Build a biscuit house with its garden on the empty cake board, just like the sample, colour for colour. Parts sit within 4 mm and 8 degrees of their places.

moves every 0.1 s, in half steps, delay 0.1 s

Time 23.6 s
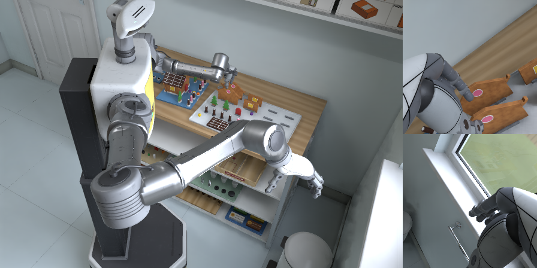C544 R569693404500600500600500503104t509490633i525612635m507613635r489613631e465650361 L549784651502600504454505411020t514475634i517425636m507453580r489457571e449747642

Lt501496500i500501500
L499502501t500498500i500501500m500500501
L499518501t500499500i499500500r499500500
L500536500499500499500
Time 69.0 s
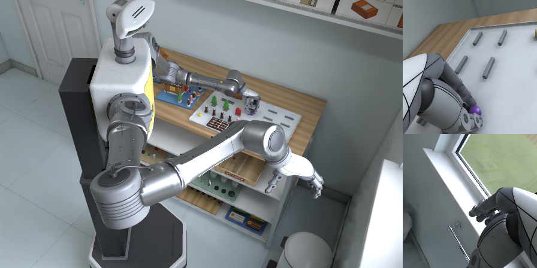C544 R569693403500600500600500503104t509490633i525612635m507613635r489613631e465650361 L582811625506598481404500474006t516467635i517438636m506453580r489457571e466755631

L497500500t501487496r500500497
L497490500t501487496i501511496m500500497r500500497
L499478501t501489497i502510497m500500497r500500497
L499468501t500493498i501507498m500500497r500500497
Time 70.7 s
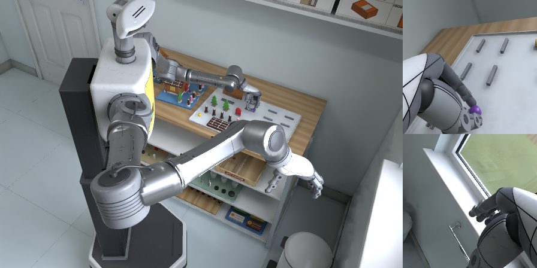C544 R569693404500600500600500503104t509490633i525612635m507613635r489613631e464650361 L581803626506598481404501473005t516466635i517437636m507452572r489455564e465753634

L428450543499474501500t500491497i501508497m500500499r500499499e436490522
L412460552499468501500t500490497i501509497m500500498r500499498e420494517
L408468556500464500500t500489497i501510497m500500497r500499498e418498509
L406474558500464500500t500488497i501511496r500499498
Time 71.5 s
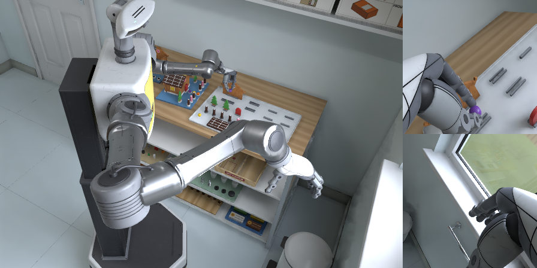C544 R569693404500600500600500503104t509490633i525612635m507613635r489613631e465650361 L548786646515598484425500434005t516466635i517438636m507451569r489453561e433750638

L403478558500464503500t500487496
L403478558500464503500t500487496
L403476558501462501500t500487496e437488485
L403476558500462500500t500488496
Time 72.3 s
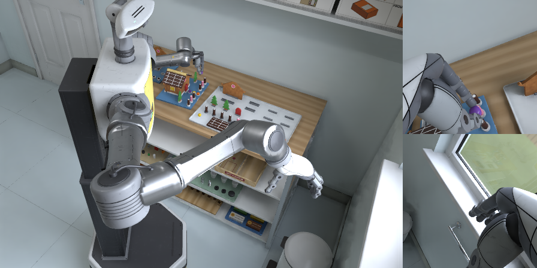C544 R569693404500600500600500503104t509490633i525612635m507613635r489613631e465650361 L507776671521598494471500404005t516466634i517438636m507451568r489453561e405747630

L402492559500462503500t500487497
L402496559500462503500t499487496
L402502559501462501500t499487496
L402508559501462501500t499487496e472498476
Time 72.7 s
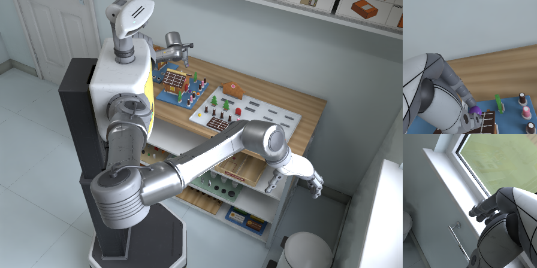C544 R569693404500600500600500503104t509490633i525612635m507613635r489613631e465650361 L486773684521598499499499400005t516466635i517438636m507451568r489453561e395746625

L402512559501462501500t499487496e475498479
L406522558500462500500t499487496e484502480
L406534555500462500500t499487496e491508478
L408544554501464501500t499487496e495512480
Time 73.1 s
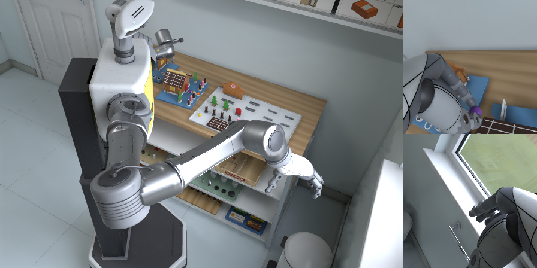C544 R569693404500600500600500503104t509490633i525612635m507613635r489613631e465650361 L466776696521598505526499404005t516466634i517438636m507451568r489453561e390746620

L411550554501466501500t499487496e501514483
L412554552501466501500t499487496e505514487
L413556551501466501500t499487496e510512493
L415558550501466501500t499488496
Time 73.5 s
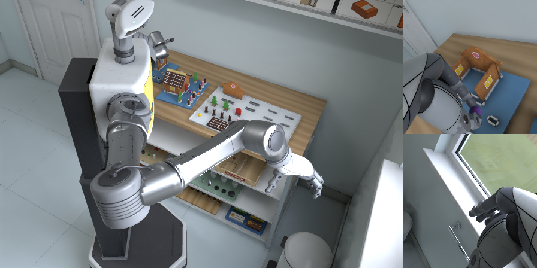C544 R569693404500600500600500503104t509490633i525612635m507613635r489613631e465650361 L447786708519598510550499413005t516466634i517438636m507451568r489453561e389748617

L419560548501468501500t499488496
L431564540501472501500t499487497
L445560529501478501500t499487497
L467546517501488501500t499487497
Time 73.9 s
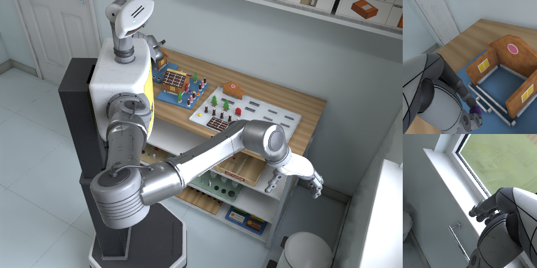C544 R569693404500600500600500503104t509490633i525612635m507613635r489613631e465650361 L431798719516598514568499427005t516466634i517438636m507451568r489453561e393751617

L484532507501494501500t499487496
L493516501t499487496
Lt498491498i501509497
L499500499t498494498i501506498m500500501r500501501
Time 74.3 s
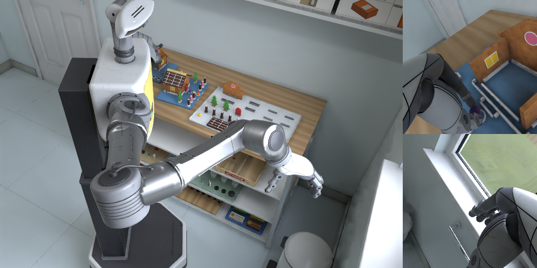C544 R569693404500600500600500503104t509490633i525612635m507613635r489613631e465650361 L426806721514598515573500431005t516466635i517438636m507451568r489453561e396753617

Lt498494498m500501502r500501502
Lt498493498m500501503
Lt498493498r500501502
L500500500t498493498m500500502
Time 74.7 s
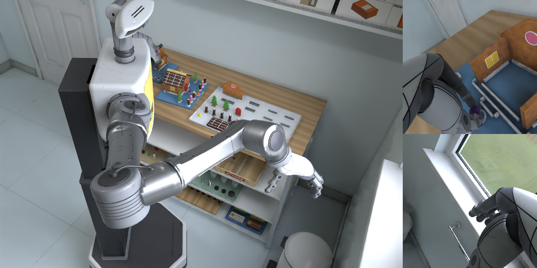C544 R569693404500600500600500503104t509490633i525612635m507613635r489613631e465650361 L426806721514598515573500431005t516467634i517438636m507452570r489454562e396753617

Lt498493498
Lt498493498
Lt498493498
Lt498493498
Lt498493499
L497506500t498493499r500500501
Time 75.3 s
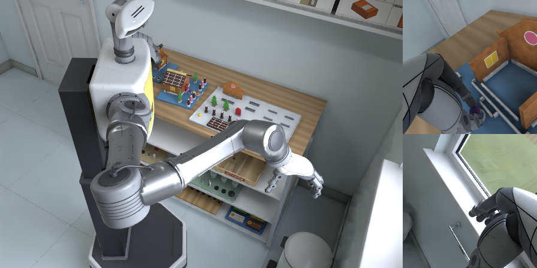C544 R569693404500600500600500503104t509490633i525612635m507613635r489613631e465650361 L426806721514598515573500431005t516467634i517438636m507452572r489455564e396753617

L497514500499500499500t498493498e500498503
L497518500t498493498
L497514500t498493498
L499508501t498493498
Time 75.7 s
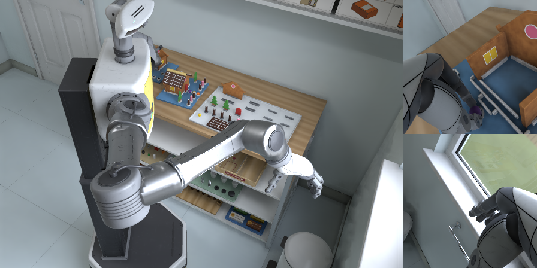C544 R569693404500600500600500503104t509490633i525612635m507613635r489613631e465650361 L426809721515598515573499431005t516467635i517438636m507452572r489455564e396753617

Lt498493498
L499502499t498492498
Lt498493498r500500499
Lt498492498
Lt499496499i501503499
L497500500t500501500i500501500r500500501
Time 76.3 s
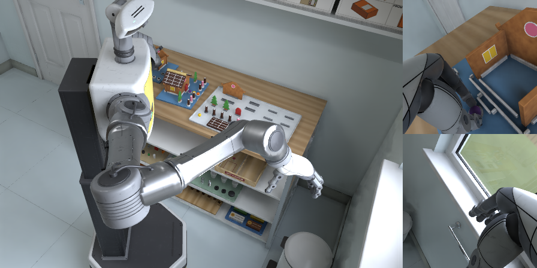C544 R569693404500600500600500503104t509490633i525612635m507613635r489613631e465650361 L426809721515598515573500431005t516467634i517438636m507452572r489455564e397753617

Li500499500
Lt500501500
Lt500501500i500499500
Li500499500
Lt499505500i499494500
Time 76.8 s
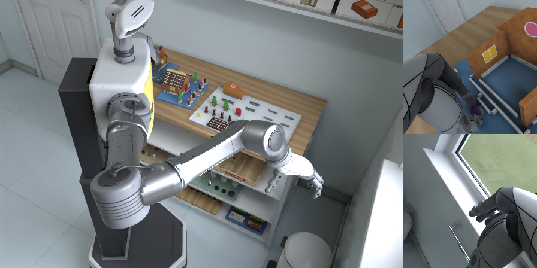C544 R569693404500600500600500503104t509490633i525612635m507613635r489613631e465650361 L426809721515598515573499431008t515468634i517436636m507452572r489455565e397753617

Lt499509499i499488499m500500502r500501503
Lt498511500m500499504r500501505
Lt499508500i500494500r500501505
L500498500t500502500i500499500m499500502
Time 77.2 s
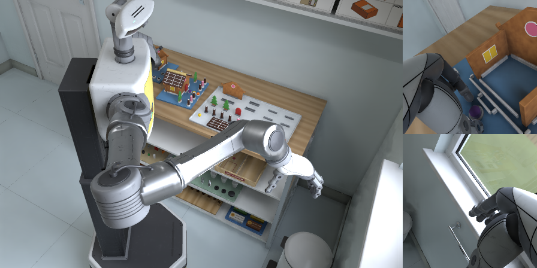C544 R569693404500600500600500503104t509490633i525612635m507613635r489613631e465650361 L426810721515598515573499431022t514477634i516425635m507452575r489456569e397753617

Lm499500502r500500502
Lt500498500m500500502
Lt500497500m500500502
Lt501496500m500500502
L497488500
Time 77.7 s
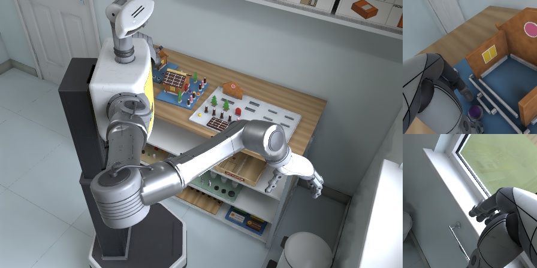C544 R569693404500600500600500503104t509490633i525612635m507613635r489613631e465650361 L426809721515598515573499431022t514476634i517425635m507452577r489456571e397753617

L497470500m500501501
L499442499m500501501
L502414496501500501500m500501501e474476510
L515408481503504506500m500500501e472476505
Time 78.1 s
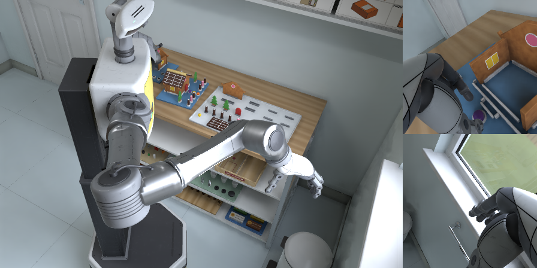C544 R569693404500600500600500503104t509490633i525612635m507613635r489613631e465650361 L426803721515598515573500431018t515474634i517425635m507453579r489456571e395752617

L534420457507512510500m500500501
L550436437511518515500
L560448424511520517500
L565456420511520517500e488502481
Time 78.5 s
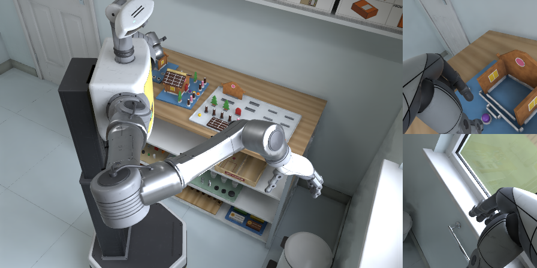C544 R569693404500600500600500503104t509490633i525612635m507613635r489613631e465650361 L433785713509598520567509426018t515473634i517425635m507453580r489456571e390749616

L565458420512520516500e489500485
L563462419512522513500e493502487
L565466417511524512500e497506491
L565474417508524512500e503508494
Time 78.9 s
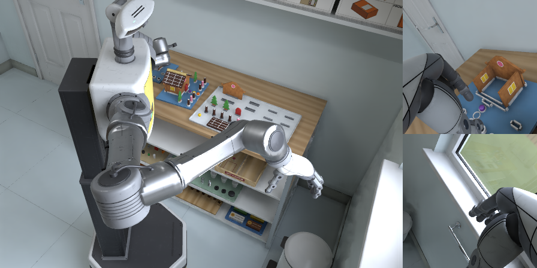C544 R569693404500600500600500503104t509490633i525612635m507613635r489613631e465650361 L447776696501596529553524419018t515473634i517425635m507453580r489456571e387749612

L568486414505524509500e509510495
L569498416504524507500e514514495
L569508416503524506500e519518494
L568516417498524504500e521520494
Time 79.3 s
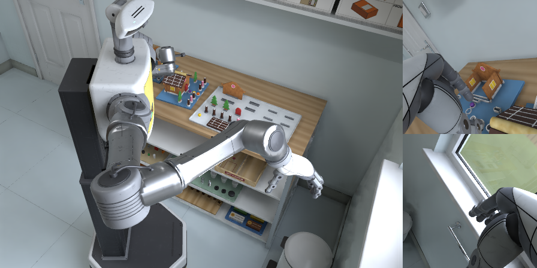C544 R569693403500600500600500503104t509490633i525612635m507613635r489613631e465650361 L461772678499594535536533413018t515473634i517425635m507453580r489456571e389752611

L565522417496526504500e523522492
L566528419491526503500e527524491
L565534420489524502500e531524493
L565536420486524502500e534524493
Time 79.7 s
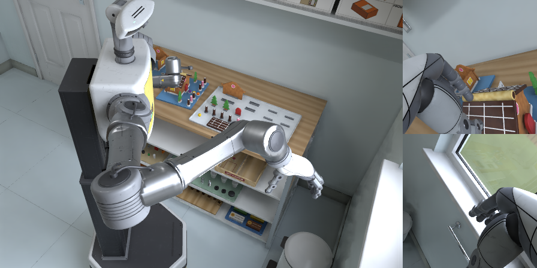C544 R569693403500600500600500503104t509490633i525612635m507613635r489613631e465650361 L476776660502594534518533407018t515473634i517425635m507453580r489456571e394756609

L565536423483526502500e538526491
L565536423481526504500e541528491
L565536423480524505500e547528492
L565536423477524505500e553528492
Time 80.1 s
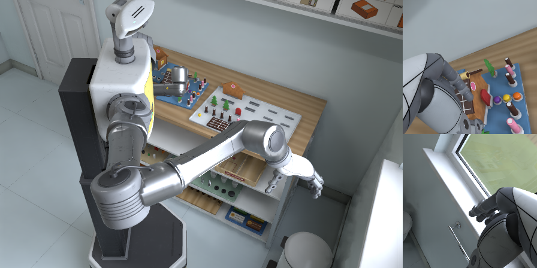C544 R569693403500600500600500503104t509490633i525612635m507613635r489613631e465650361 L490784643504597523500523403018t515473634i517425635m507453580r489456571e403762607

L566536424476526506500e555528492
L560538430477524505500e553524492
L551540441480520505500
L535538459486514505500
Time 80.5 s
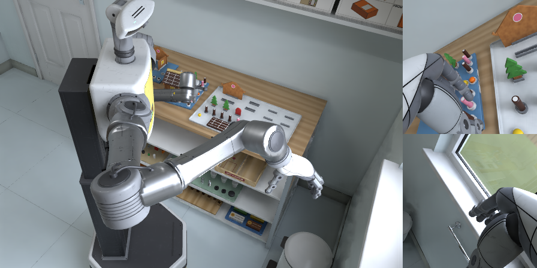C544 R569693403500600500600500503104t509490633i525612635m507613635r489613631e465650361 L504792626502600507482508402018t515473634i517425635m507453580r489456571e414768606

L519528477491508503500
L507516490
hold
L499502501
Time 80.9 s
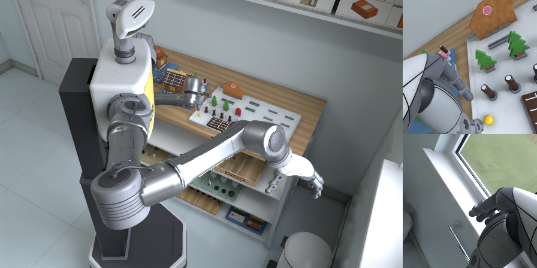C544 R569693403500600500600500503104t509490633i525612635m507613635r489613631e465650361 L510799619500600501475500403018t515473634i517425635m507453580r489456571e418770604

hold
hold
L497520503
L494542503499500499500
